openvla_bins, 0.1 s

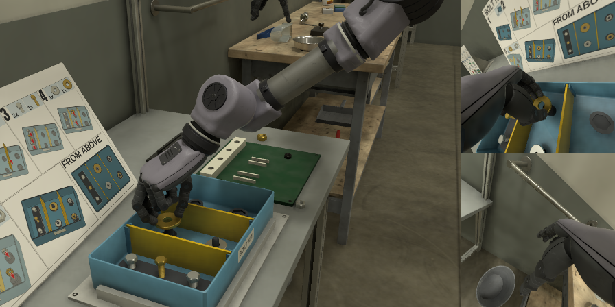R 130 -439 1527, 0 90 44, -92 -17 35, 96, tips 15 -12 123, 26 105 124, 5 106 125, -16 106 122, -40 102 103. L -111 101 817, 0 90 44, 95 -13 27, 28, tips 14 -25 124, 22 -67 125, 5 -70 126, -12 -43 56, -28 -40 51. Base. Camera 513, 0 -90 -44

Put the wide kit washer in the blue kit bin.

128 128 128 128 128 128 255 128 128 128 128 128 128 128 128 128 128 128 128 128 128 128 128 130 129 128 128 129 35 128 128 128 128 128 128 128 128 128 128 128 128 128 128 128 128 128 128
